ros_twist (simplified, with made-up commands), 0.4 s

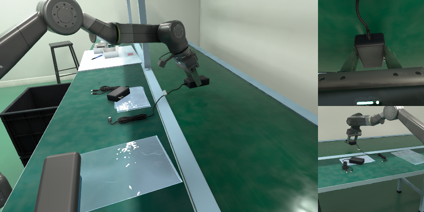R 839 -328 811, 35 -23 -91, 55 83 0, 53. Camera 84 -703 1133, 71 54 -46, 57 -82 -7

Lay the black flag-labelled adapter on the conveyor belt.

twist: {linear: {x: 0.018, y: -0.019, z: -0.086}, angular: {x: 0.00, y: 0.00, z: 0.00}}
gripper: {position: 0.030}
